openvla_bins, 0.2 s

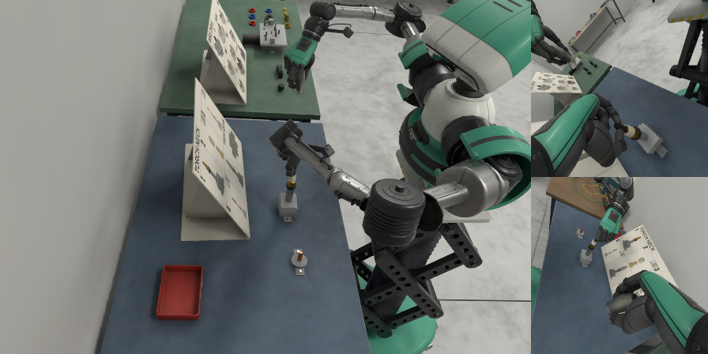R 105 -290 1336, -10 72 69, -56 53 -63, 21, tips 14 29 124, 23 65 125, 6 64 124, -10 43 56, -22 42 51. L 75 -17 1198, -9 72 69, -29 64 -71, 0, tips 16 -35 107, 19 -56 108, 7 -45 63, -10 -42 56, -22 -41 51. Base. Camera 973, 8 -72 -69

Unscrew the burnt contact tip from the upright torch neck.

128 128 128 128 128 128 14 128 128 128 128 128 128 128 128 128 128 128 128 128 128 128 128 128 128 134 81 82 0 128 128 128 128 128 128 128 128 128 128 128 128 128 128 128 128 128 128
